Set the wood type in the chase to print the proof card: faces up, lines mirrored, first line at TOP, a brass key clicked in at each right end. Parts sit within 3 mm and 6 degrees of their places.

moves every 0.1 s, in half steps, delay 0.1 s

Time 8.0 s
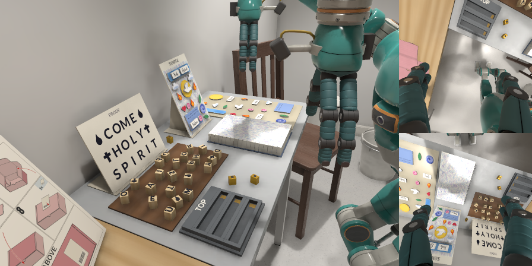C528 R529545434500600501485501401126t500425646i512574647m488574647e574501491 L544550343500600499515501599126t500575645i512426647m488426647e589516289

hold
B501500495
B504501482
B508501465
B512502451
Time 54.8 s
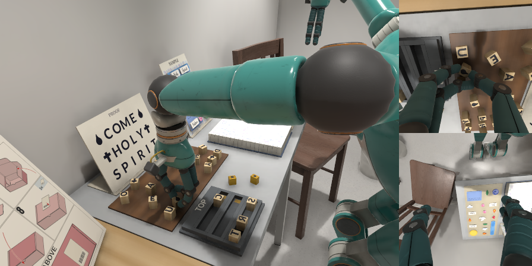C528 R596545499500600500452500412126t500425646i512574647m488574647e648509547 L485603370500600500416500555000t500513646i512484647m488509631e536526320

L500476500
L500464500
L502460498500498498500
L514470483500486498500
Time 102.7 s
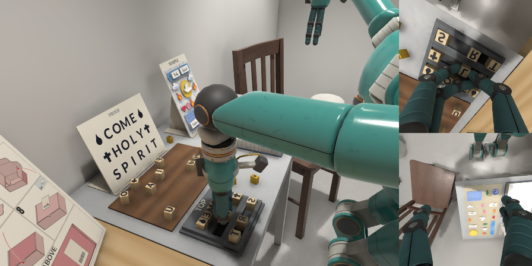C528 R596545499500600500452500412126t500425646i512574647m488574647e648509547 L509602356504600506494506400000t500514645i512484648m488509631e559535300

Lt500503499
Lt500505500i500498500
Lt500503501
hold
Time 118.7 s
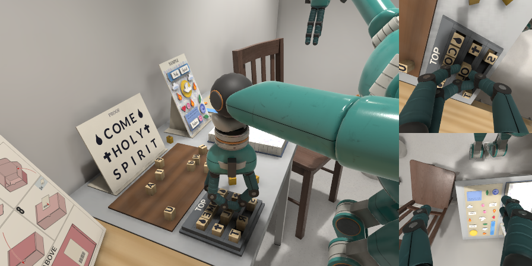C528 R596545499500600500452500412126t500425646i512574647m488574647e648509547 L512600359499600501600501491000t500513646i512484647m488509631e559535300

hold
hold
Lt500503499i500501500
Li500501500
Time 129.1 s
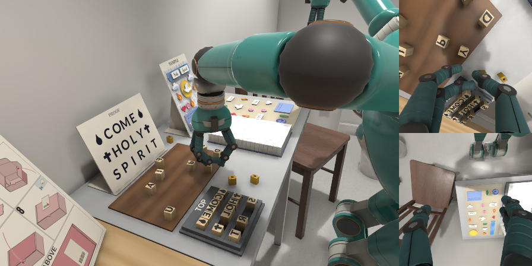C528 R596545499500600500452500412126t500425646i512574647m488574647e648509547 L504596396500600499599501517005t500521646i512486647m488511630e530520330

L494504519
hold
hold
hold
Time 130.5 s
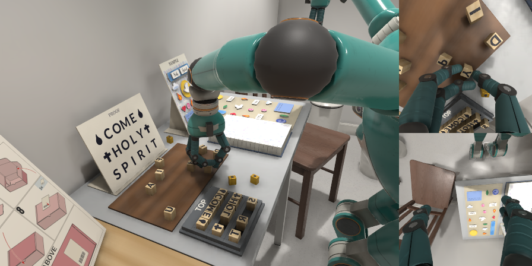C528 R596545499500600500452500412126t500425646i512574647m488574647e648509547 L502603400500600500598500519005t500521646i512486647m488511630e527521334

Lt500495500i500505499
Lt500495500i500506499
Lt500494499i500506498
L500500500498500500500t500493499
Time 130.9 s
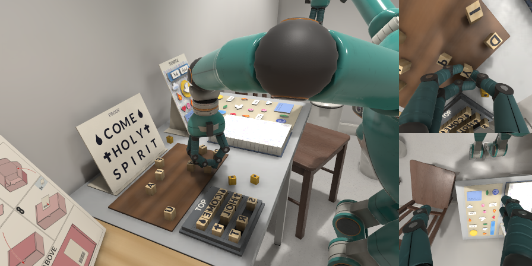C528 R596545499500600500452500412126t500425646i512574647m488574647e648509547 L502602400500600500598500519001t500517647i512488647m488511630e527521334

Lt500491497
Lt500490497
L500502500t500490496
hold
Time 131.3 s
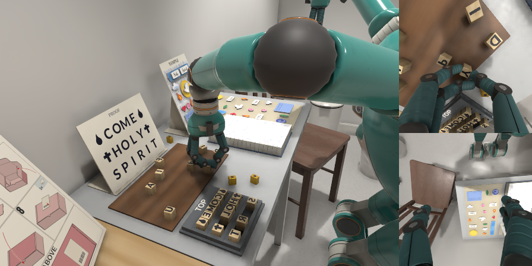C528 R596545499500600500452500412126t500425646i512574647m488574647e648509547 L502602400500600499598501519000t500515647i512487647m488510630e527521334

hold
L500490500
L500476500
L500464500
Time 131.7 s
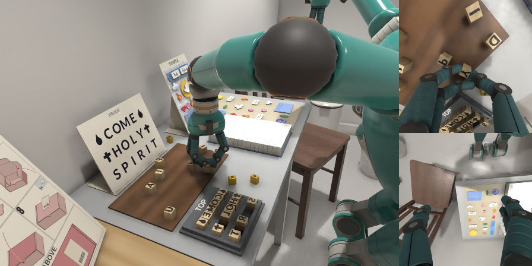C528 R596545499501600500452500412126t500425646i512574647m488574647e648509547 L502600400500600499598500519000t500515646i512486647m488510630e528521334

L500460498500498500500
L501472490500482500500e511490489
L502488480500464500500e514494481
L504494466500442500500e517506470
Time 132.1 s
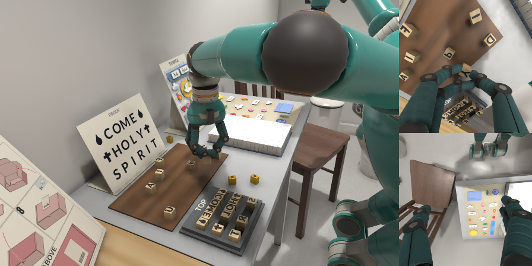C528 R596545499501600500452500412126t500425646i512574647m488574647e648509547 L502594397500600499595501532000t500515646i512486647m488510630e530519331

L505496454500424500500e524508460
L505498450500418500500
L505498452500418500500
L505498452498416500500
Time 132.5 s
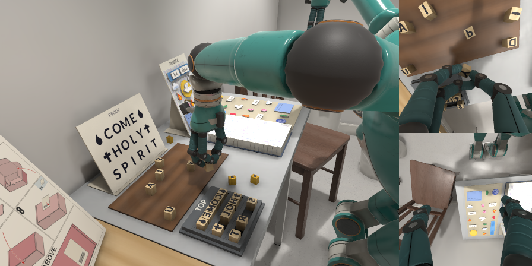C528 R596545499500600500452500412126t500425646i512574647m488574647e648509547 L503593387500600500560500580000t500515646i512486647m488510630e536522322

L505498452498416500500
L505498452498416500500
L507500452498416500500
L507500452500416502500
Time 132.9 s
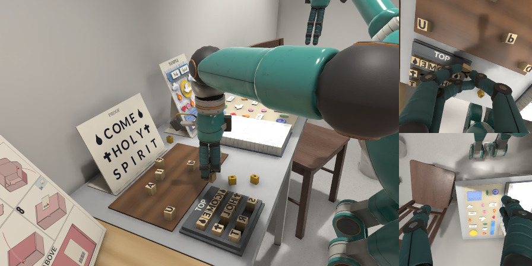C528 R596545499500600500452500412126t500425646i512574647m488574647e648509547 L505593377500600499500501600000t500515646i512486647m488510630e542526314

L505500452500416502500
L505502452498416500500
L505502452498416498500e529522471
L505502452500416500500
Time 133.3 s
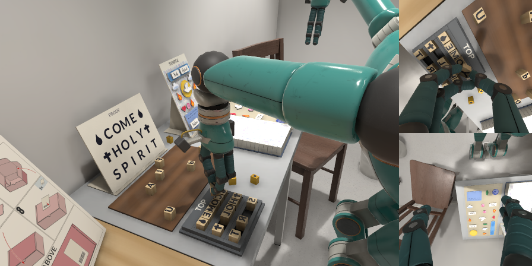C528 R596545499500600500452500412126t500425646i512574647m488574647e648509547 L506593366501600499439501580000t500515646i512486647m488510630e549530307

L505502452500416500500
L507504452498416500500
L505504456498420500500
L504504464498438500500
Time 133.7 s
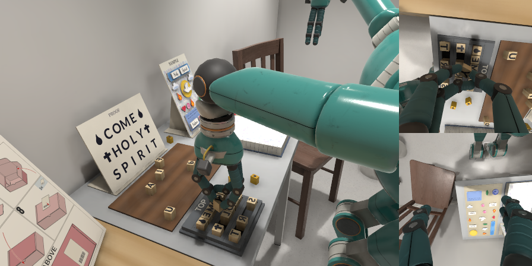C528 R596545499500600500452500412126t500425646i512574647m488574647e648509547 L507594356501600499404501528000t500515646i512486647m488510630e557534302

L503504476498460500500e515514490
L501502488500480500500e509508495
L500500498500494500500e502502498
hold
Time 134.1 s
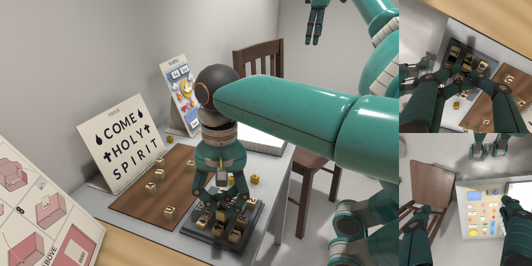C528 R596545499500600500452500412126t500425646i512574647m488574647e648509547 L508595353501600499400501509000t500515646i512486647m488510630e559536300

hold
L500514500496496500500
L500526502494490497500
L498528502
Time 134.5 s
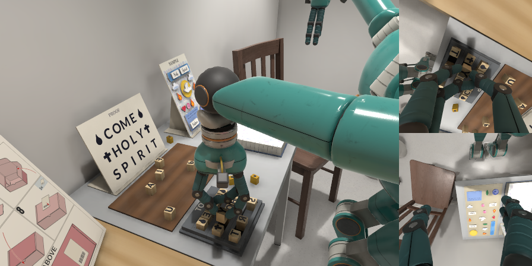C528 R596545499500600500452500412126t500425646i512574647m488574647e648509547 L508597353502600497400502505000t500515646i512486647m488510630e558535301

L498524500
L500514498
hold
hold
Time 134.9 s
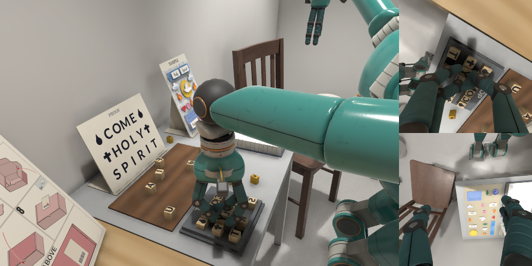C528 R596545499500600500452500412126t500425646i512574647m488574647e648509547 L508601353503600497400503505000t500515646i512486647m488510630e557534302

Lt500499500i500497499
Lt500499500
Lt500499500i500497499
Lt500499500i500497500
Li500496500
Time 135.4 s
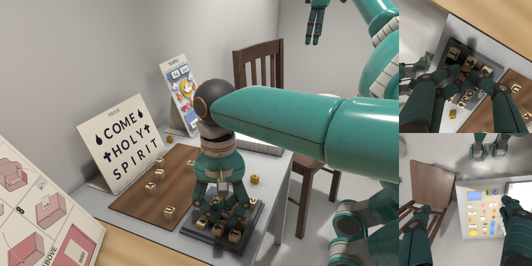C528 R596545499500600500452500412126t500425646i512574647m488574647e648509547 L508601353502600497400503505002t500515647i512483646m488510630e557534302

Li500495501
hold
hold
Li500499500
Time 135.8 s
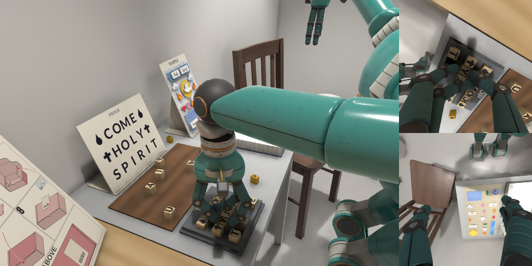C528 R596545499500600500452500412126t500425646i512574647m488574647e648509547 L508601353502600497400503505004t500515647i512478647m488510631e557534302

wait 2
L500486500
L500472504
L494476521500498500500t500499499
L485488543500496500500
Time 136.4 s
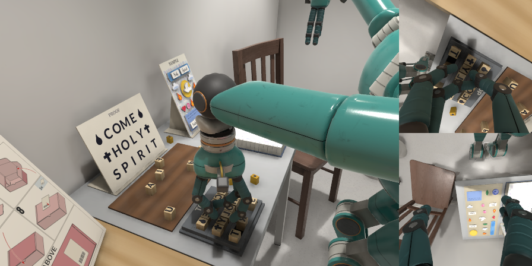C528 R596545499500600500452500412126t500425646i512574647m488574647e648509547 L507597354502600497400503504004t500515647i512477647m488510630e556533302

L476496570502494502500
L470496587502494502500i500500499
L470496595502494502500t500499500
L469500597502492502500
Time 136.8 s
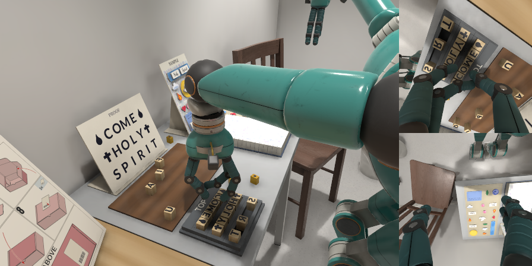C528 R596545499501600500452500412126t500425646i512574647m488574647e648509547 L502595370501600497400502500004t500515646i512478647m488510630e542526314

L469502597504492500500
L470502595504492502500e445468581
L470504595502494502500
L470504591502494502500
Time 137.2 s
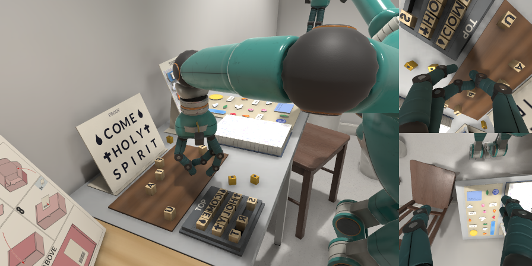C528 R596545499501600500452500412126t500425646i512574647m488574647e648509547 L495596391501600499400500494005t500516647i512478646m488510630e529519332

L478508570504494502500
L485506545
L494502521
hold
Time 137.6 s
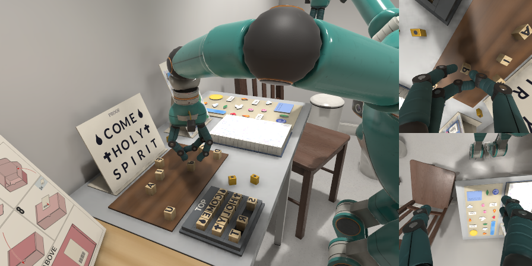C528 R596545499501600500452500412126t500425646i512574647m488574647e648509547 L490597404500600500400500491005t500516647i512478646m488510630e524518342

L500500500
hold
hold
hold
L498512500500498500500
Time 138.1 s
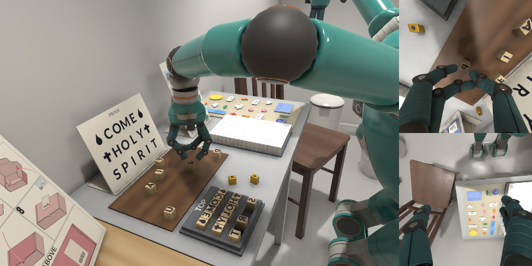C528 R596545499500600500452500412126t500425646i512574647m488574647e648509547 L490597405499600500400499491005t500516647i512478646m488510630e524518342

L494524501498498498500
L496526500
L500522500500500500500
L500512500
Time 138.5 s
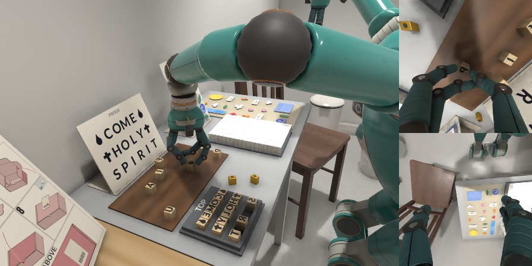C528 R596545499501600500452500412126t500425646i512574647m488574647e648509547 L490602405500600500400500490005t500516647i512478646m488510630e523520343

L500504500
hold
hold
Lt500497499i500503501
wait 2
Li500504500
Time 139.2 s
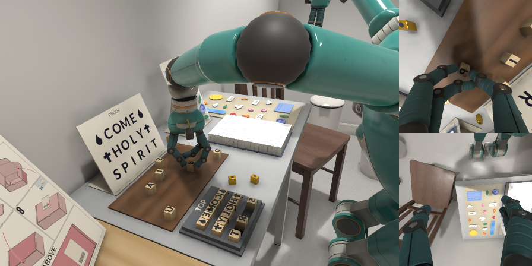C528 R596545499500600500452500412126t500425646i512574647m488574647e648509547 L490603405500600500400500490003t500515646i512480647m488510630e523520343

Li500505499
Li500505499
Li500505499
Li500505499
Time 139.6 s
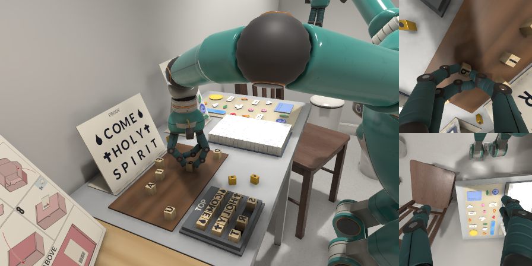C528 R596545499500600500452500412126t500425646i512574647m488574647e648509547 L490603405500600500400500490001t500515646i512484647m488510630e523520343

hold
Lt500495498
Lt500492497
Lt500491496
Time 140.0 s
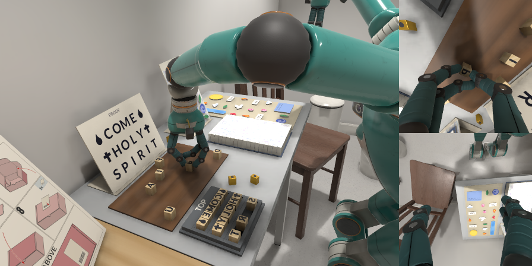C528 R596545499500600500452500412126t500425646i512574647m488574647e648509547 L490603405500600500400500490000t500515646i512485647m488510630e523520343

L500498500t500490496
L500488500
L500476500
L500466500
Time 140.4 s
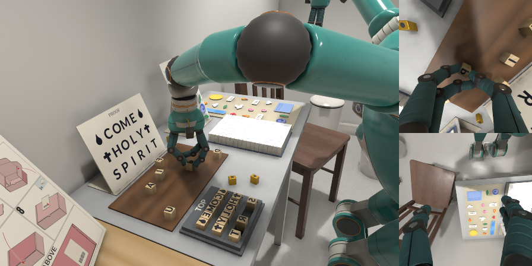C528 R596545499501600500452500412126t500425646i512574647m488574647e648509547 L490601405500600500400500490000t500513646i512484647m488509631e523520343

L502460498500502500500
L505472492500516500500e509488491
L512488483500536500500e510496483
L519496474500556500500e513502471
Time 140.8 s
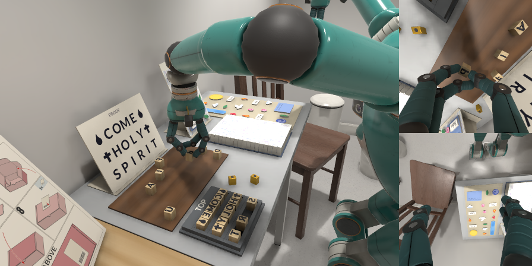C528 R596545499501600500452500412126t500425646i512574647m488574647e648509547 L490594403500600500400500499000t500513645i512483647m488509631e525518340

L524498464500572500500
L526498463500578500500
L526498463498580498500
L526496463498580498500
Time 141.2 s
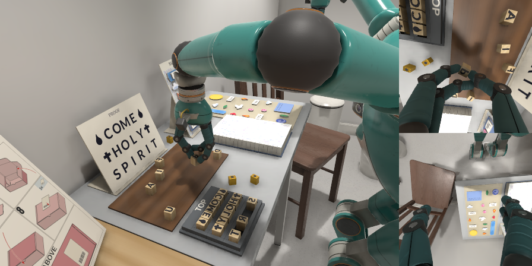C528 R596545499500600500452500412126t500425646i512574647m488574647e648509547 L496594396500600500414500551000t500513645i512483647m488509631e530520331

L528498461500580500500
L528498463500580500500
L526500463498580500500
L526500463498580500500
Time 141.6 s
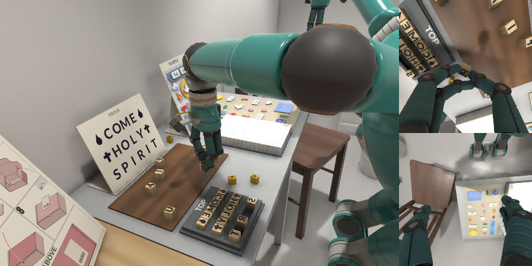C528 R596545499500600500452500412126t500425646i512574647m488574647e648509547 L502593388500600499460501591000t500513645i512483647m488509631e535523322

L526500463500580498500
L526500463500580498500
L526500461500580500500
L526500463500580500500
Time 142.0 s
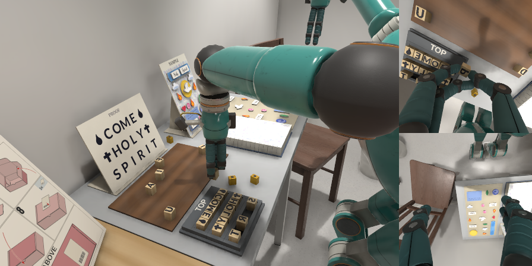C528 R596545499500600500452500412126t500425646i512574647m488574647e648509547 L507593381500600499512501599000t500513645i512483647m488509631e541525315

L528502463498580500500
L528502463498580500500e536524466
L528502461500580500500
L526502463500580500500
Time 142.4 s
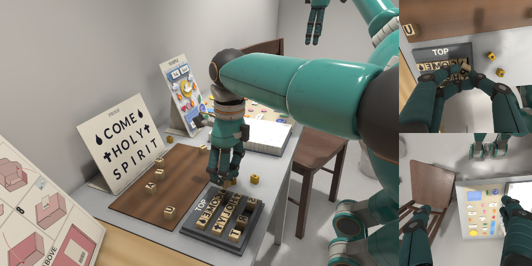C528 R596545499501600500452500412126t500425646i512574647m488574647e648509547 L514593371498600499572502569000t500513645i512483647m488509631e551531305

L526504461498580498500
L526504463500580498500
L526504463500578500500e547528473
L521504472500560500500e534528482
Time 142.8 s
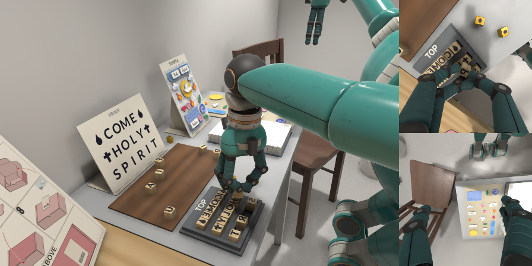C528 R596545499500600500452500412126t500425646i512574647m488574647e648509547 L520594363498600500599501515000t500513645i512483647m488509631e562536299

L514502483500540500500
L505502490498520500500
hold
L500500500
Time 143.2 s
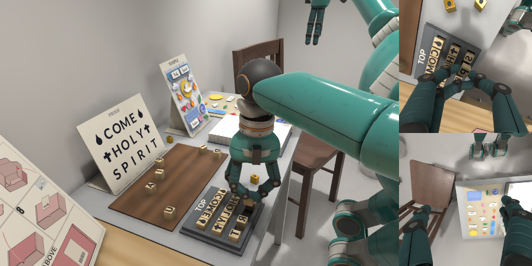C528 R596545499500600500452500412126t500425646i512574647m488574647e648509547 L523595360498600500599502489000t500513645i512483647m488509631e565538298

hold
L500500500502498500500
L502504500506494505500
L502508500509490509500
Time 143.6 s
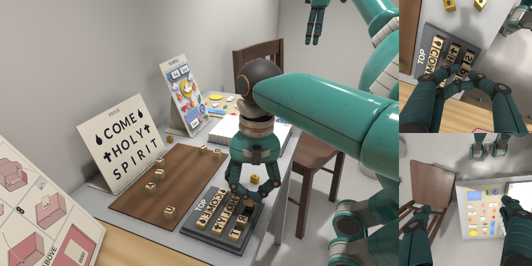C528 R596545499501600500452500412126t500425646i512574647m488574647e648509547 L523595360497600502600503491000t500513645i512483647m488509631e566539297

L502514498507494507500
L502520498
L500522500
L500520502
